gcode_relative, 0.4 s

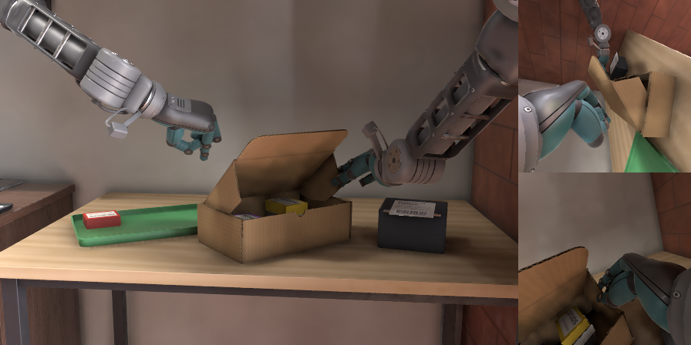R 330 -31 897, 2 86 -51, 97 10 21, 0, tips 16 38 125, 26 55 126, 6 49 122, -10 43 55. L 124 142 956, 61 28 -74, -57 80 -17, 0, tips 22 -45 81, 17 -48 124, 6 -44 74, -10 -40 67. Base. Camera -621 -518 1095, 80 57 -17, 58 -81 0

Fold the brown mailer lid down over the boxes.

T1 M100 (thumb) 1.1 -4.4 1.6
T1 M100 (index) 0.4 2.2 0.6
T1 M100 (middle) 0.4 1.0 0.5
T2 G91 G1 X64.9 Y-20.6 Z-13.2 A-12.2 B1.6 C2.9 S0.0
